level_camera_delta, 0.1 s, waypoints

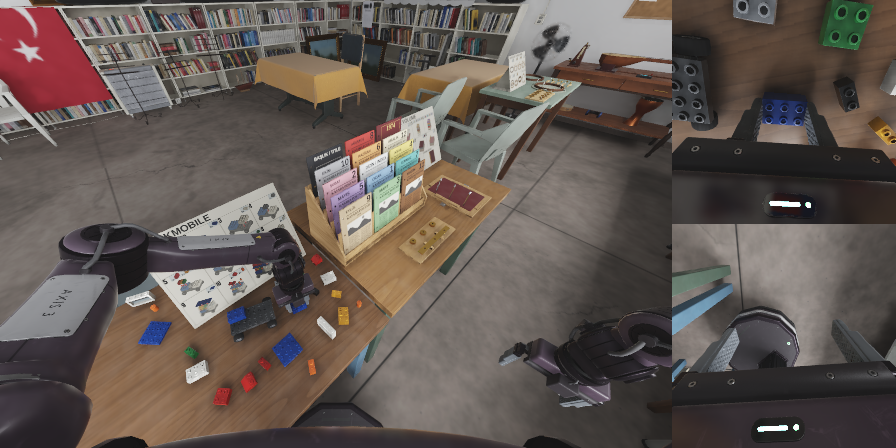R 449 613 102, 0 100 -1, 77 0 -63, 110. L -123 699 317, 0 100 0, 89 0 45, 46. Base. Head 0 46. Camera 717, 0 72 70, 100 0 0

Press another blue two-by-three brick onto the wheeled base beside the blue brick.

R500500500501500500500 L499463500500499500490 B500500500 E501501
